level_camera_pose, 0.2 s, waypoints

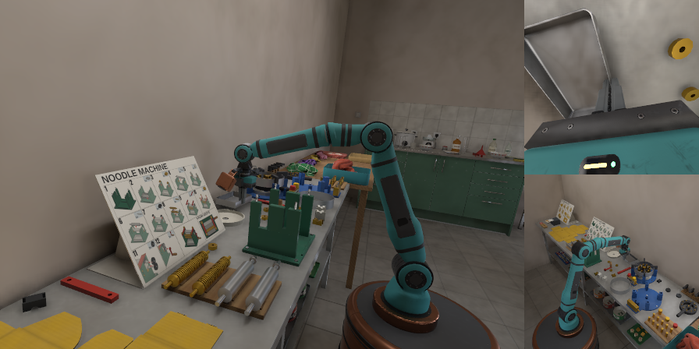R -58 420 1332, 1 100 0, 89 -1 -45, 2. Base. Camera 455, 2 21 98, 100 -8 0
R485605583501600500589499455002 B500500500

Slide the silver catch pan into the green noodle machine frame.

R488589579500600500590500456000
